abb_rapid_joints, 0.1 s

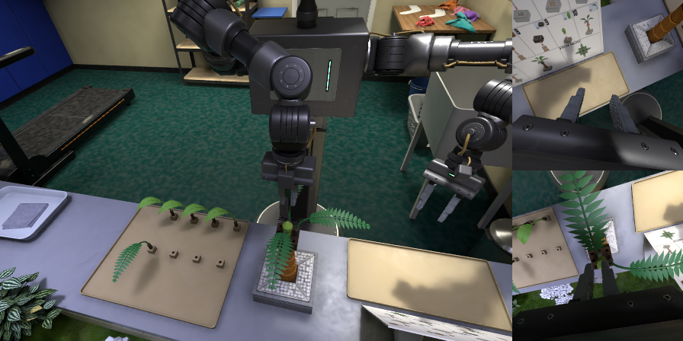R joints 124 -5 -125 85 -54 36 7, 541 -10 347, 2 0 -100, 10 100 0, 14. L joints 117 67 -122 126 -55 -3 -72, 473 346 273, 32 -27 -91, -64 -77 0, 43. Torso joints 776. Base. Camera 993 24 845, -73 -17 -66, -17 98 -7
T_ROB_R: MoveAbsJ [124.2,-4.9,-124.9,85.4,-54.5,35.9,7.0], vmax, fine, tool0;
T_ROB_R: g_MoveTo 14.4;
T_ROB_L: MoveAbsJ [116.9,66.9,-121.5,126.4,-54.8,-3.1,-72.3], vmax, fine, tool0;
T_ROB_L: g_MoveTo 43.4;
Set_torso [776.2];
Set_base [0.0,0.0,0.0];

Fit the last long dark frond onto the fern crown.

T_ROB_R: MoveAbsJ [123.9,1.3,-123.2,89.8,-58.2,33.2,19.1], vmax, fine, tool0;
T_ROB_L: MoveAbsJ [116.9,66.5,-121.5,126.4,-54.8,-3.1,-72.0], vmax, fine, tool0;
